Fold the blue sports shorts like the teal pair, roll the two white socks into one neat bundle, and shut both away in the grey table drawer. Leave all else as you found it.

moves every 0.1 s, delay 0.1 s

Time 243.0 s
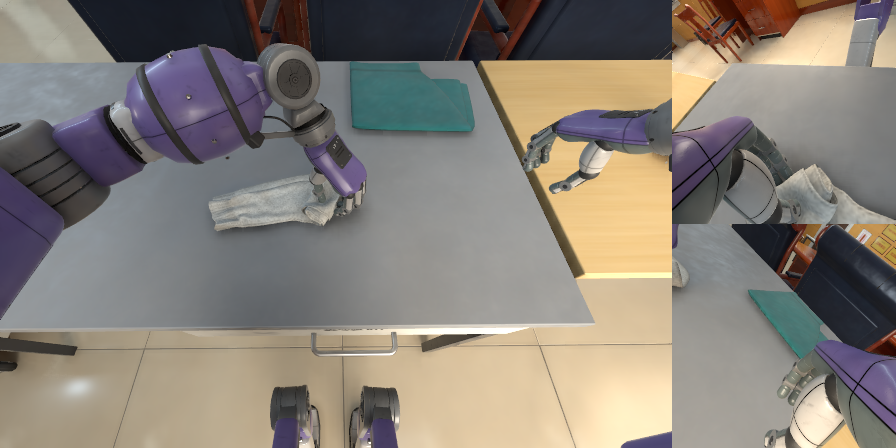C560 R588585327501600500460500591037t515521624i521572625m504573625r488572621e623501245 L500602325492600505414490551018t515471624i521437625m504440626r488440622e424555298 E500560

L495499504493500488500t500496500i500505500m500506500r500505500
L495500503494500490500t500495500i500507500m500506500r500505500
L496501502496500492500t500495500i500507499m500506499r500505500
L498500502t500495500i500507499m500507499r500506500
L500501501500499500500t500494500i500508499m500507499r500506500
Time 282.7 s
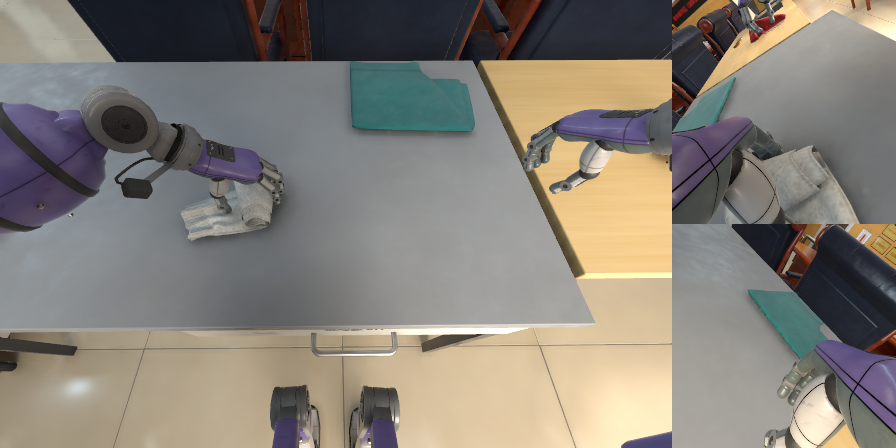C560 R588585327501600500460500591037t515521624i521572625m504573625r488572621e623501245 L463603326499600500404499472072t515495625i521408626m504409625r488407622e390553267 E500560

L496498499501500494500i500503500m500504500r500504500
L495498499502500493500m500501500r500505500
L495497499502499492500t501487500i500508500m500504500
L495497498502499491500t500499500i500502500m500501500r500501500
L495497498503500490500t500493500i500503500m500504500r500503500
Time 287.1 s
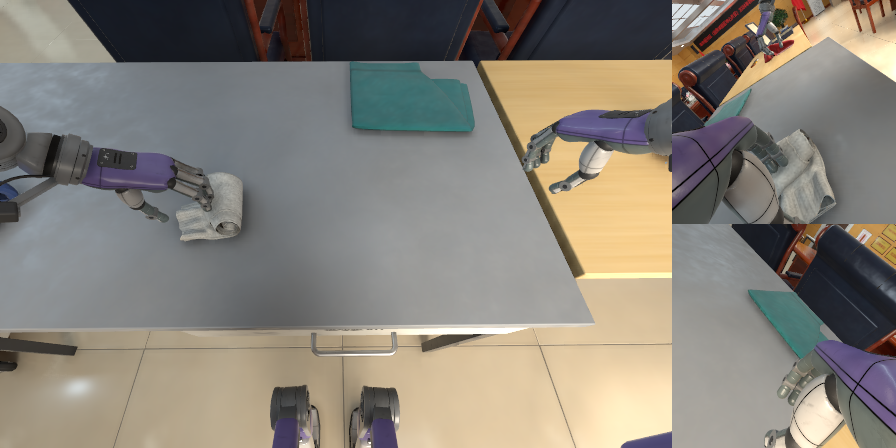C560 R588585327501600500460500591037t515521624i521572625m504573625r488572621e623501245 L437597318512599503405512472062t515491625i521415626m504415625r488414622e378539247 E500560

hold
L500498500500500501500t500505500i500495500m500495500r500495500
L501496500t500511500i500489500m500490500r500489500
L501493501500500501500t501515500i500485500m500485500r500486499
L501491501499500502500t501515498i500488499m500485499r500485499
L502490500499500503500i500491498m500490499r500491500
L503490500499500503500m500495500r500495500
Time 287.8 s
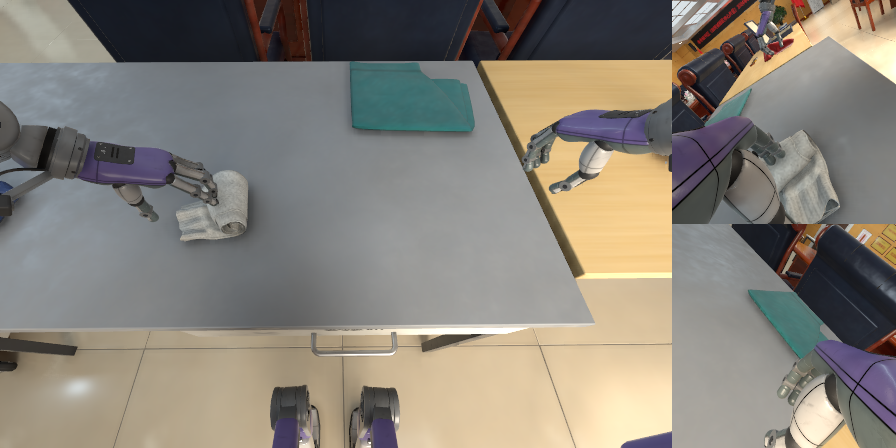C560 R588585327501600500460500591037t515521624i521572625m504573625r488572621e623501245 L437594318509600502405509472096t515509624i521399626m504397625r488397621e378538248 E500560

L504491502499500503500
L507493502499500503500
L508495503499500503500
L509497503
L510497503500500502500
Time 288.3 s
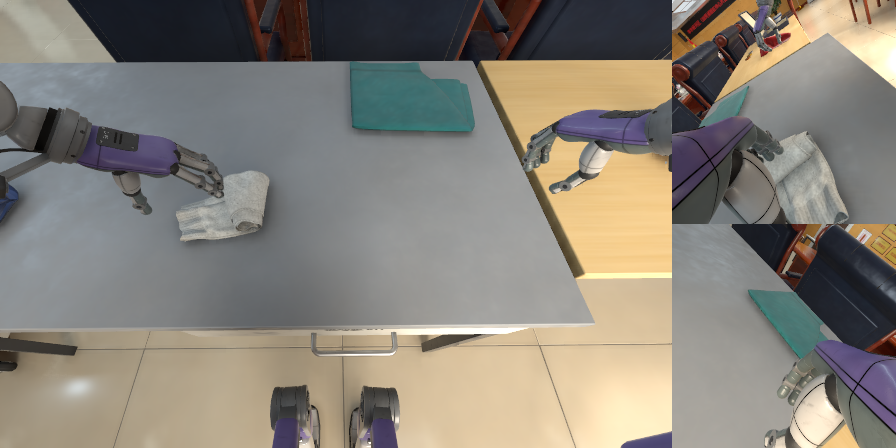C560 R588585327501600500460500591037t515521624i521572625m504573625r488572621e623501245 L440590319504600501404504472096t515511623i521395624m504394625r488394622e380540251 E500560

L510498502500500502500
L510498503499500502500
L509499503499500502500
L510500503500500502500
L510500503500500502500
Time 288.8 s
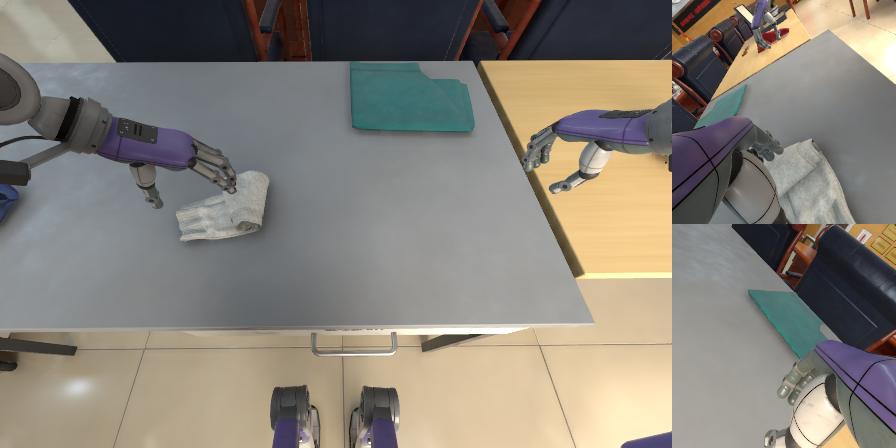C560 R588585327501600500460500591037t515521624i521572625m504573625r488572621e623501245 L446589321500600500404500471096t515511623i521395624m504394625r488394622e382543256 E500560

L510501503499500502500
L509502503
L507502502500500501500
L505502501500500501500
hold
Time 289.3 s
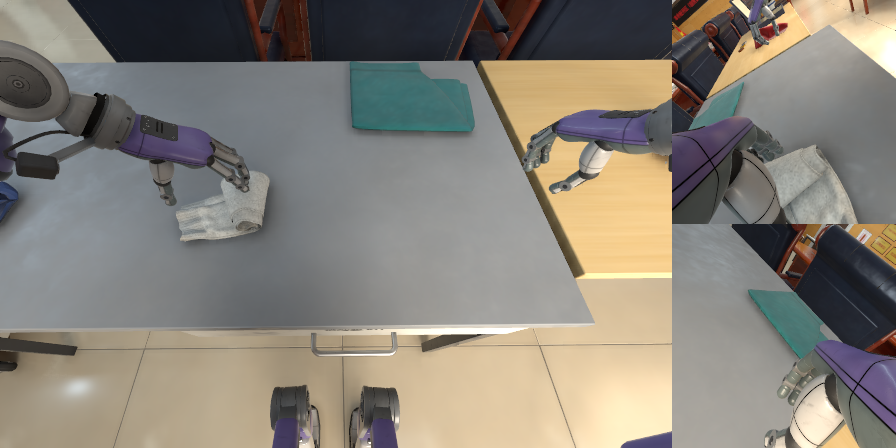C560 R588585327501600500460500591037t515521624i521572625m504573625r488572621e623501245 L450590322497600499404497472096t515511623i521395624m504394625r488394622e384546260 E500560

hold
hold
L500500500
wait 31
L502500500500501501500t500497501i500503501m500501500r500501500
L504500501499501502500t500488501i500510501m500507500r500507500
L508500501499501504500t500483501i500515501m500512500r500512500
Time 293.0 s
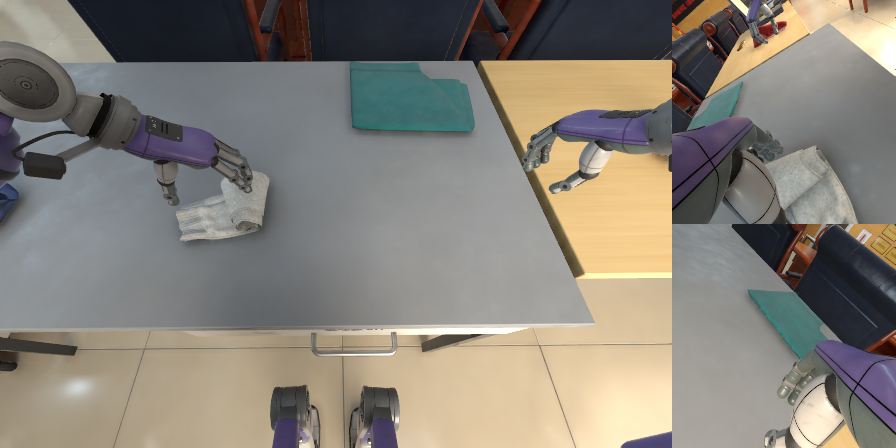C560 R588585327501600500460500591037t515521624i521572625m504573625r488572621e623501245 L451590322496600499404496472096t515510623i521397625m504395625r488395622e385547262 E500560

L510499501499502505500i500512500m500512500r500512500
L511499501499502506500t500488500i500511500m500512500r500512500
L510500501499502506500t500487500i500512500m500512500r500512500
L510499501499502506500t500486500i500512500m500512500r500512500
L511499501498503506500t500488500i500512500m500512500r500512500
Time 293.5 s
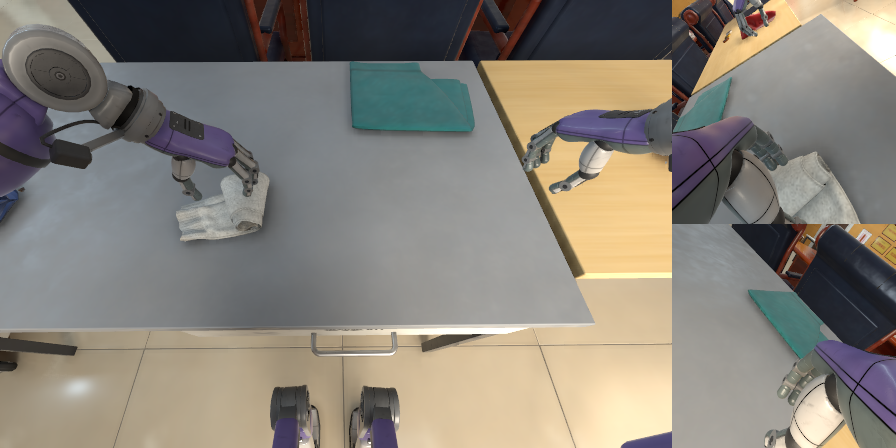C560 R588585327501600500460500591037t515521624i521572625m504573625r488572621e623501245 L456590323486599497404485476055t515487624i521419626m504415625r488415622e390549269 E500560

L511500501498503506500t500492500i500505500m500512500r500512500
L510500501499502507500t500499500i500505500m500507500r500505500
L511500501499503507500t500498500i500504500m500505500r500505500
L511500501498503507500t500498499m500501499e513498518
L510500502498503508500t501486497i500508498m500504499
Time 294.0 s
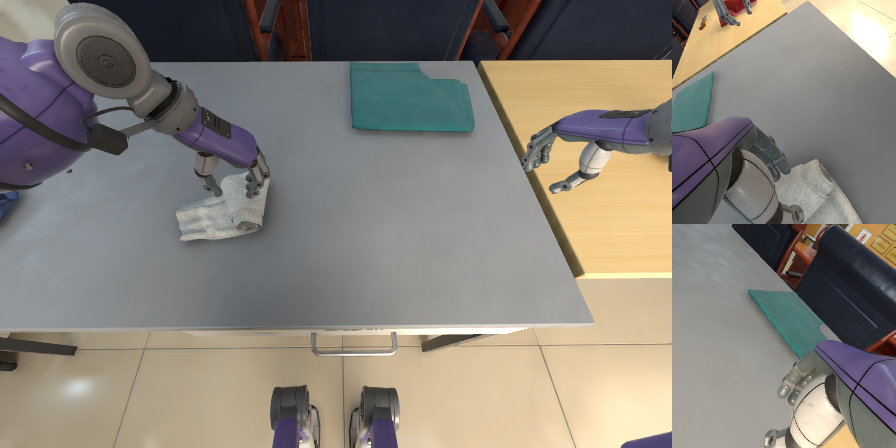C560 R588585327501600500460500591037t515521624i521572625m504573625r488572621e623501245 L462590323471596495406471482033t515477624i521430626m504428625r488429622e397550279 E500560

L510500502499503508500t500499500i500502500m500501500
L510501501498503509500t500493499i500505499m500503500
L509501501498503509500t499506502i500496501m500500501
L509501501499504508500
L508502501499504508500
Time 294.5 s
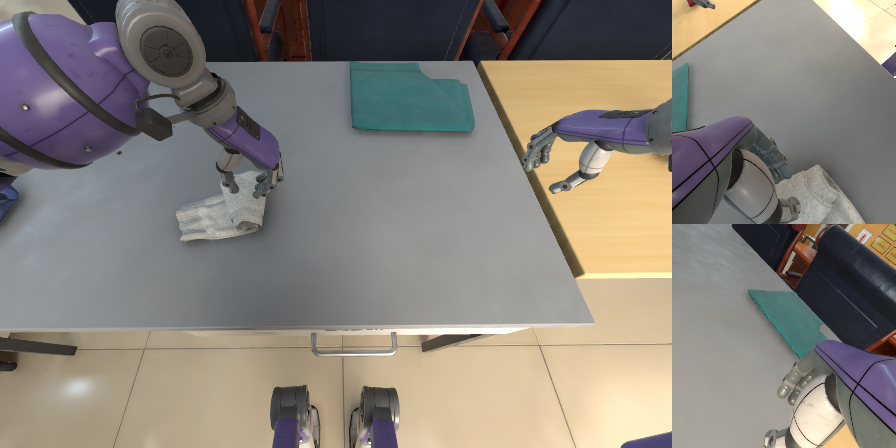C560 R588585327501600500460500591037t515521624i521572625m504573625r488572621e623501245 L466590324457590494411457488026t515472624i521433625m504431625r488430622e405549288 E500560

L506505501499503508500i500499500
L506507501499503508500t500501500
L505508501500503508500
L505509502500504508500
L504509501500504507500
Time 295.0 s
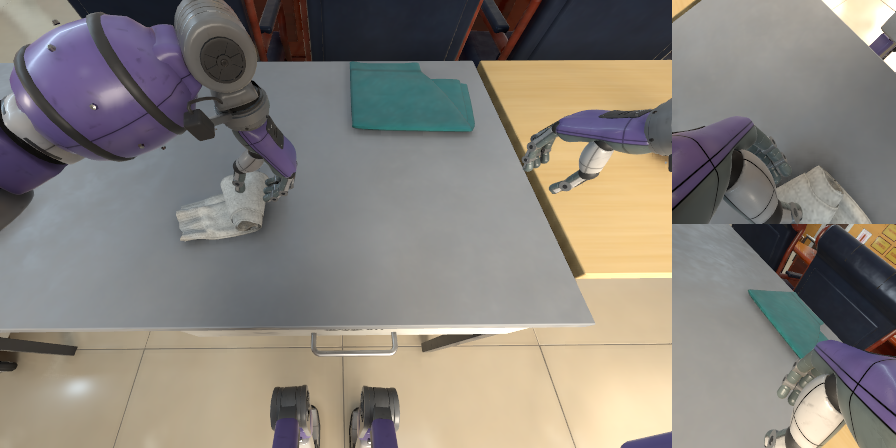C560 R588585327501600500460500591037t515521624i521572625m504573625r488572621e623501245 L469593325444583496418444494031t515476625i521430625m504430626r488430622e413550294 E500560

L503509500499503507500
L502510500499502506500
L501510500500501504500
L500510500500501503500
L499509500500500502500
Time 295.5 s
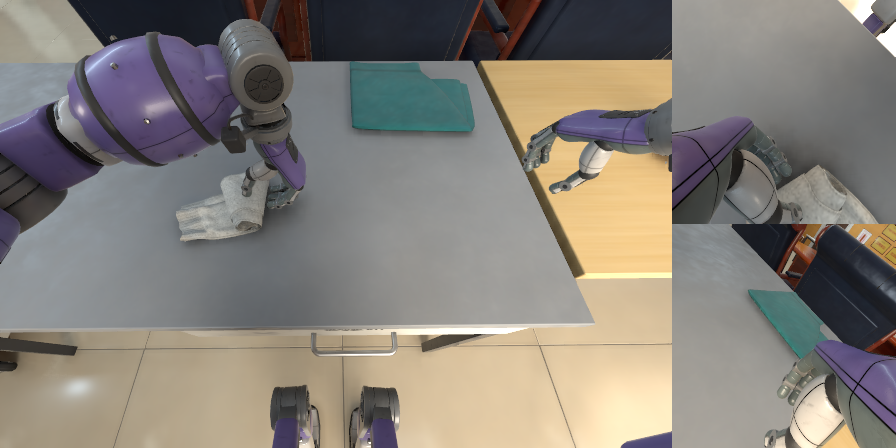C560 R588585327501600500460500591037t515521624i521572625m504573625r488572621e623501245 L470598325435576498424435498031t515476625i521430625m504430626r488430622e418552296 E500560

L499508500500500502500
L499505500
hold
hold
L500500500
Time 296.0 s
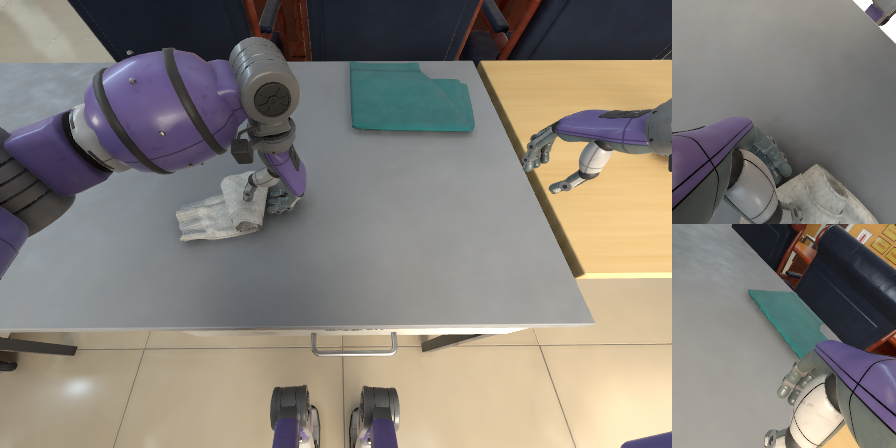C560 R588585327501600500460500591037t515521624i521572625m504573625r488572621e623501245 L469601325433574498426433498031t515476625i521430625m504430626r488430622e418553296 E500560

hold
Lt500496500i500503500m500504500r500503500
L498501500t500494500i500505500m500506500r500505500
L496501500t500494500m500506500r500505500
L496501500t500494500i500505500m500506500r500505500
L496501500t500495500i500505500m500506500r500505500
L497500500t500495500i500505500m500506500r500505500
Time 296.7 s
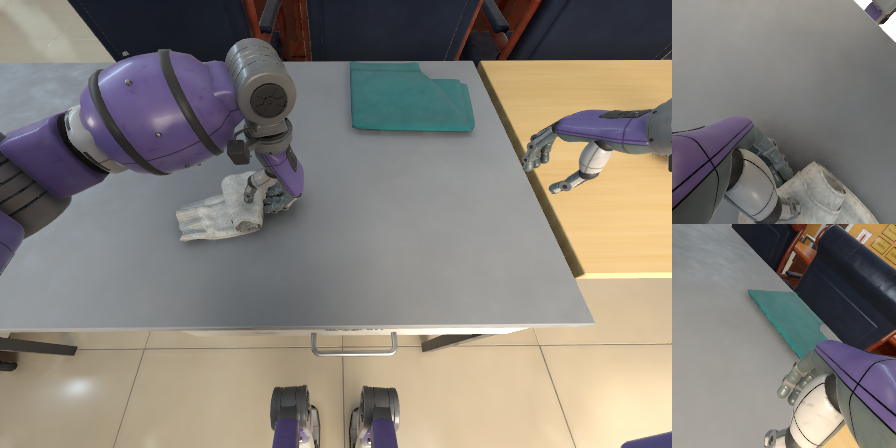C560 R588585327501600500460500591037t515521624i521572625m504573625r488572621e623501245 L468601325433574498426433498017t515469625i521436625m504438626r488436622e417553295 E500560

L498500500t500494500i500505500m500506500r500505500
L498499500t500494500i500505500m500506500r500505500
Lt500493499i500506500m500507499r500505500
L499499500t500492499i500506500m500507499r500505500
Lt500495499i500507499m500508499r500505500
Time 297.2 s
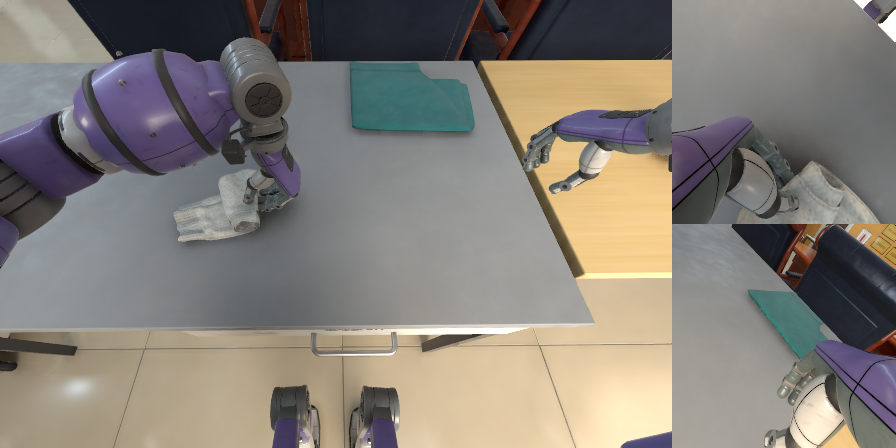C560 R588585327501600500460500591037t515521624i521572625m504573625r488572621e623501245 L467601325433574498426433498006t515465626i521443626m504445627r488445622e416552294 E500560

Lt500496499i500509499m500508499r500506500
Li500509498r500506500
Li500508498m501503498r500505500
Lt502474492i499511495m501509495
Lt505458481i498519490m502513492
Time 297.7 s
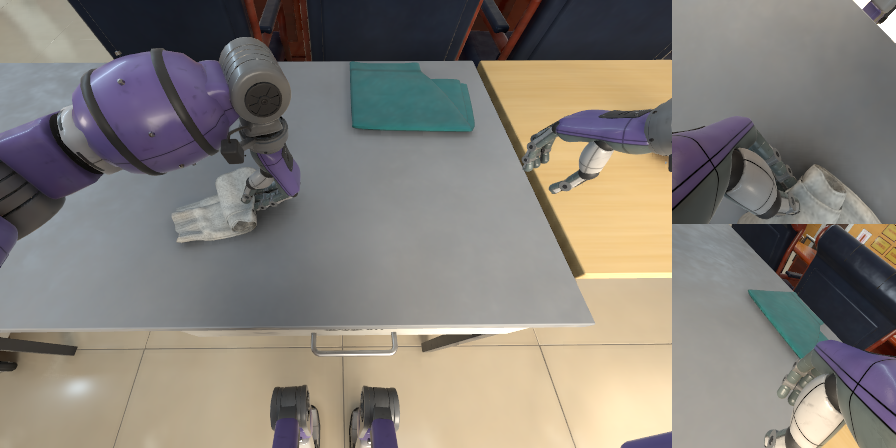C560 R588585327501600500460500591037t515521624i521572625m504573625r488572621e623501245 L466601325433574498426433498005t514468626i522448626m504449627r487452622e416552294 E500560

Lt507447470i497526485m502518490
Li497528485m504517490
hold
Lt507450470
Li497529484
Lt507450470
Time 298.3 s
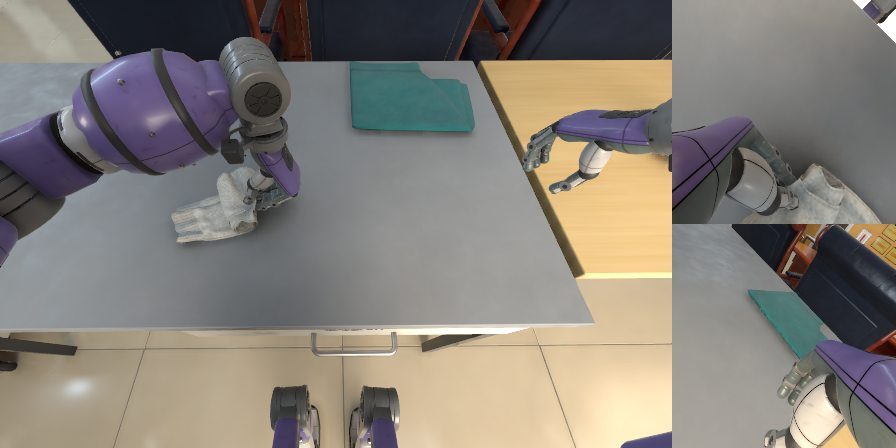C560 R588585327501600500460500591037t515521624i521572625m504573625r488572621e623501245 L467601325433574498426433498001t515464626i521447626m503450627r488453622e416552294 E500560

Li497530484
L499499500500500498500
L498498500500499495500
L497497499501499492500
L495495499501498487500
L494495499500498484500
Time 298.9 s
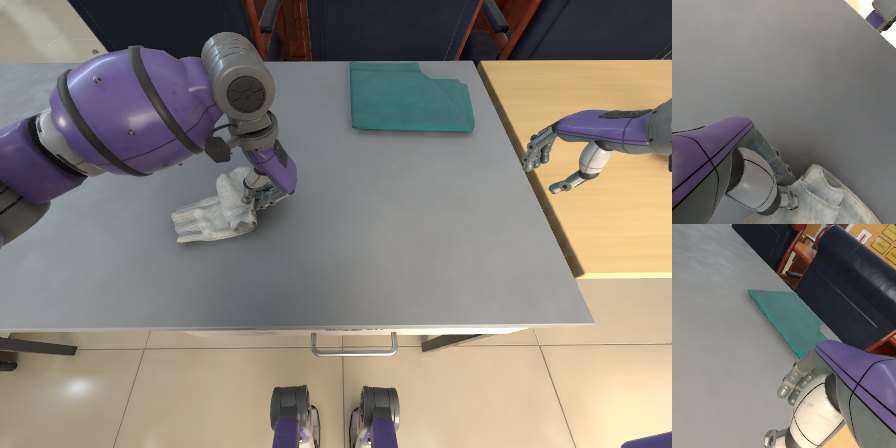C560 R588585327501600500460500591037t515521624i521572625m504573625r488572621e623501245 L466599325443582498418443496001t515464626i521447626m503450627r488453622e411552291 E500560

L493495500501498484500
L493495500501498484500t507450470
L493495499501497484500
L493496499501497483500
L493496499502497484500
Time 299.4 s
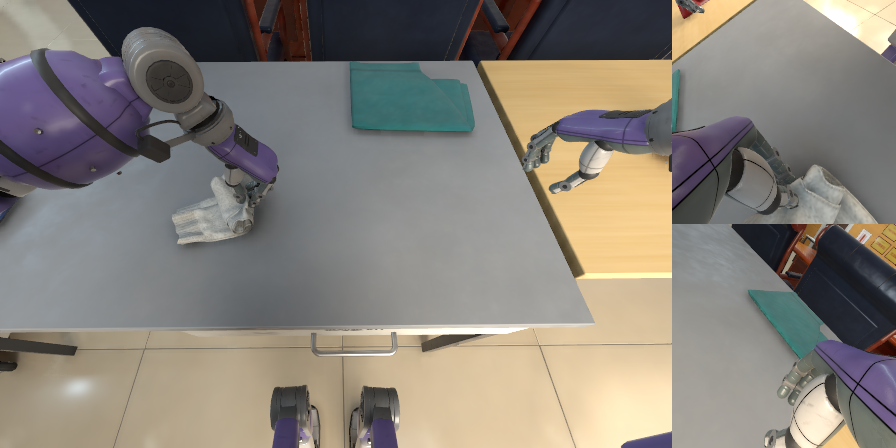C560 R588585327501600500460500591037t515521624i521572625m504573625r488572621e623501245 L463597324471596497405471492000t515463626i521446627m503450627r488453622e398553279 E500560

L492496499502496484500
L492496498502496484500e480495475
L492497498502497484500
L492497498502497484500
L492498498502496484500
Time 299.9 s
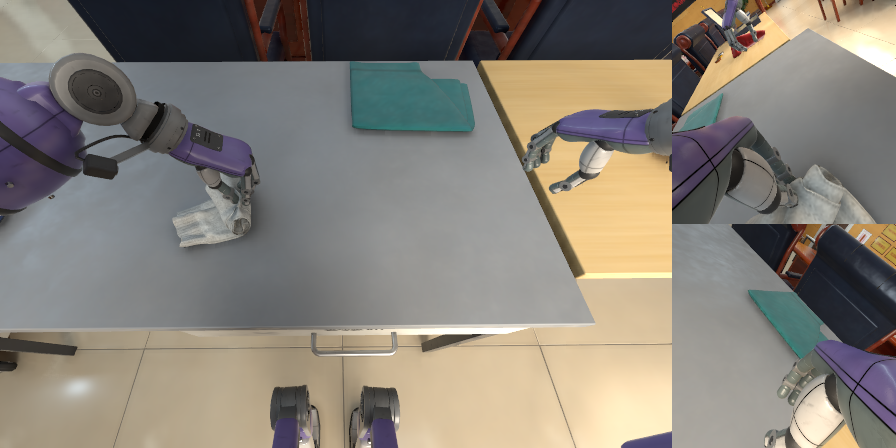C560 R588585327501600500460500591037t515521624i521572625m504573625r488572621e623501245 L460595324501600501401501485000t516462625i521445627m503449627r488453622e389551266 E500560

L492499498502496484500
L491499498503496484500
L491499497504496485500
L491500497504496485500
L491500497504496484500
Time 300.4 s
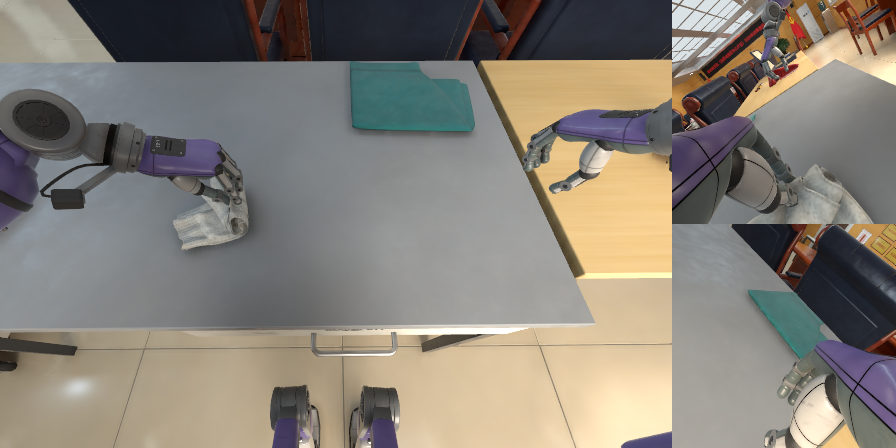C560 R588585327501600500460500591037t515521624i521572625m504573625r488572621e623501245 L457594323530595508407531479000t516461625i521445627m503449627r488453622e383550254 E500560

L491501497504496484500
L491501497504496485500
L491501497504496486500
L491502497503496486500
L490502497503496487500
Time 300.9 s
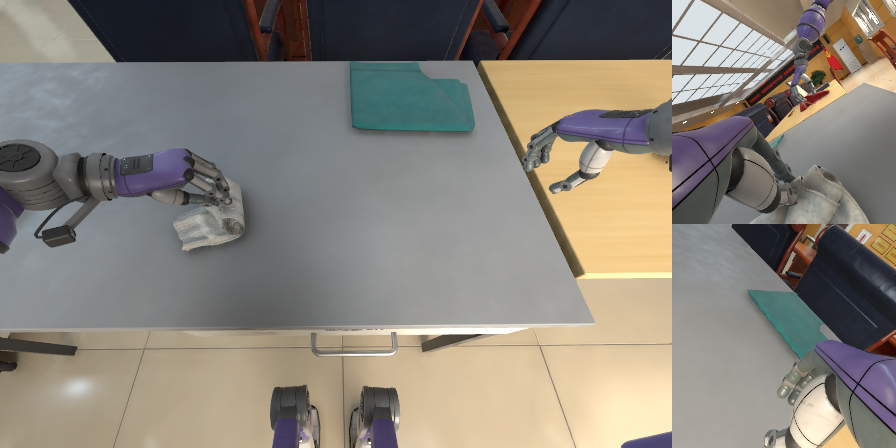C560 R588585327501600500460500591037t515521624i521572625m504573625r488572621e623501245 L452594321554582517422557475000t516460625i521445627m503449627r488453622e381551244 E500560

L489502497504496489500e502512484
L490502497504496491500e504514484
L493502497502497494500e504512488
L496502498501498496500
L498501500
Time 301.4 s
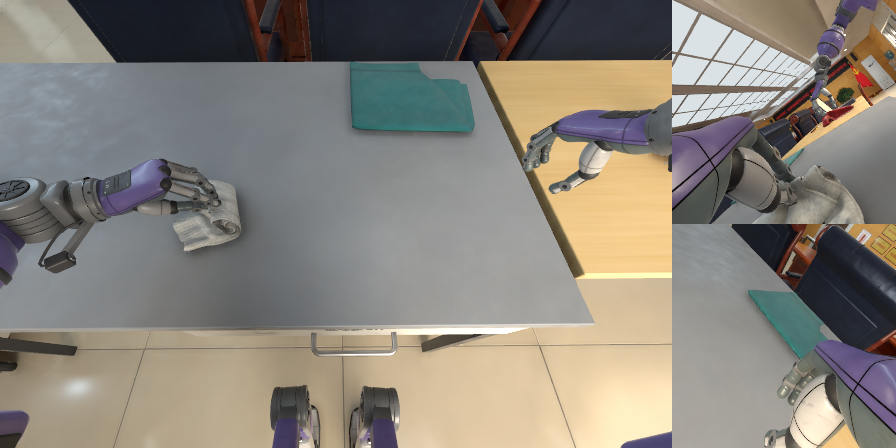C560 R588585327501600500460500591037t515521624i521572625m504573625r488572621e623501245 L448595320564572525433569474000t515460625i521445627m503449627r488453622e382557237 E500560

hold
hold
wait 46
L499501499
L498501498e501504495
L495501497500499499500e502506493
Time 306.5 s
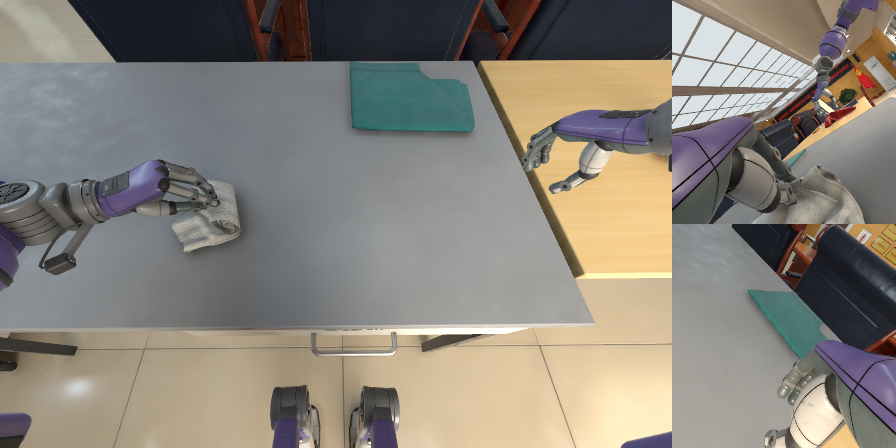C560 R588585327501600500460500591037t515521624i521572625m504573625r488572621e623501245 L448595320565572525433569474000t515460625i521445627m502449627r488453622e383557236 E500560

L494502496e502505492
L493503496501499499500e502504492
L493503496501499499500e502504492
L492501496e501503492
L492501496500499500500e501503492
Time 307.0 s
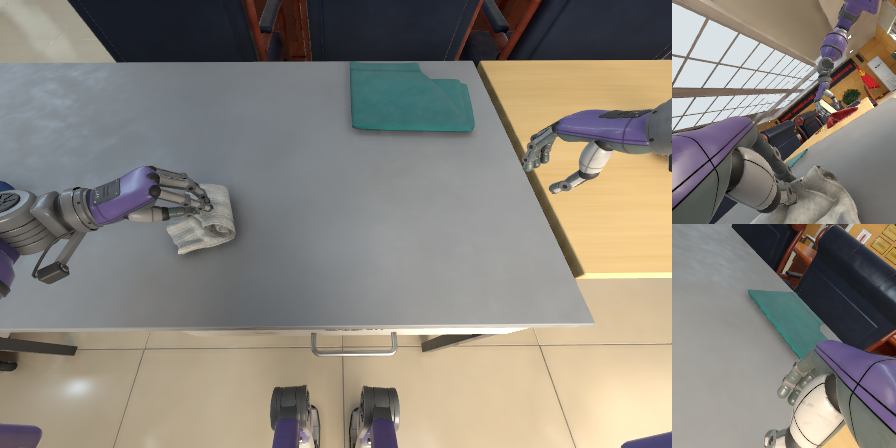C560 R588585327501600500460500591037t515521624i521572625m504573625r488572621e623501245 L444596318565571527435571473000t515460625i521445627m502449627r488453622e384560232 E500560

L493501496e501502492
L493501496500499500500e502503493
L493502496499498500500e502503493
L493502496e501502493
L493502496500499501500e502503494
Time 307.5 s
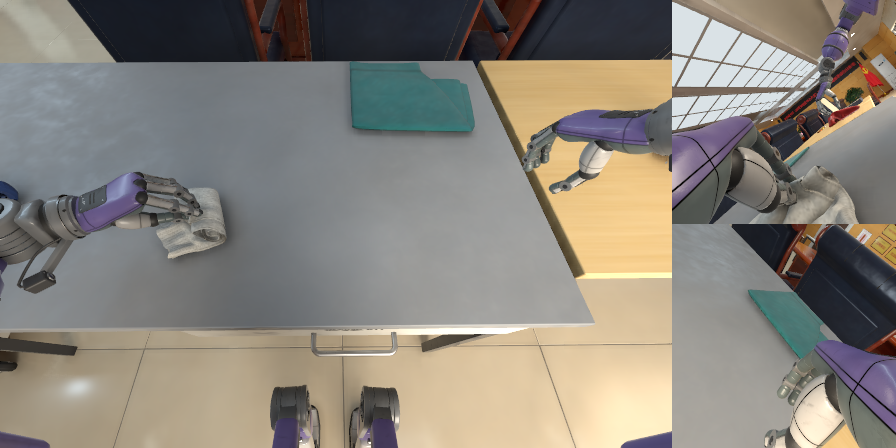C560 R588585327501600500460500591037t515521624i521572625m504573625r488572621e623501245 L440596316565571528435570471000t515460625i521445627m502449627r488453622e384561228 E500560

L493502497e502503494
L494502497499499501500e502503495
L496501498e502504496
hold
hold
